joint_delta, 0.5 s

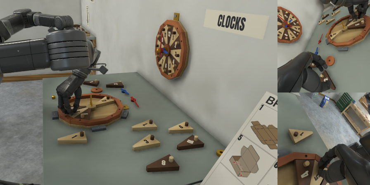R joints 109 30 -110 108 124 -99 -137, 335 -150 43, 0 4 -100, -87 -49 -2, 6, tips 15 34 125, 24 54 126, 7 57 126, -10 43 56, -22 42 51. L joints 118 68 -106 123 98 -53 4, 416 199 121, 0 0 -100, -64 77 0, 33, tips 15 -23 125, 24 -70 125, 6 -71 125, -10 -40 66, -21 -39 59. Torso joints 244. Base. Camera 276 -943 455, 36 85 -39, 93 -36 5

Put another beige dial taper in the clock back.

R517510515501524483513522t500489500i500515500m500512500r500497504l500499503 L500500500500500500500499t500500500i500500500m500500500r500500500l500500500 B500500500
